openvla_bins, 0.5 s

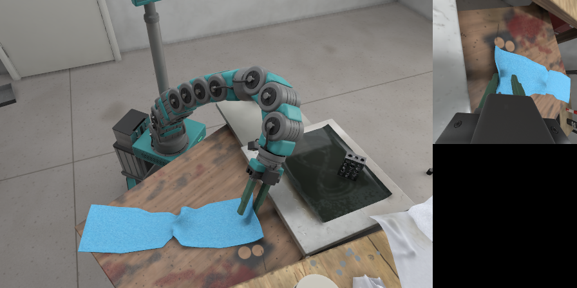R 82 173 784, -34 91 25, -88 -21 -42, 28. Camera 1508, -1 -67 -74

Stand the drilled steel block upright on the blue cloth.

140 94 107 133 124 93 100
